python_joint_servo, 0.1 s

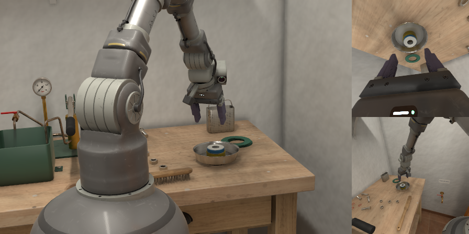R joints -9 38 2 104 -4 14 3, 598 100 158, 39 7 -92, -18 98 0, 72. Torso joints 239. Camera -741 -690 609, 79 54 -27, 56 -83 -4
arm.servo_j([-0.149, 0.668, 0.032, 1.820, -0.066, 0.250, 0.054])
arm.gripper.move(0.072)
torso.move(0.239)

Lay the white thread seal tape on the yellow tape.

finish()
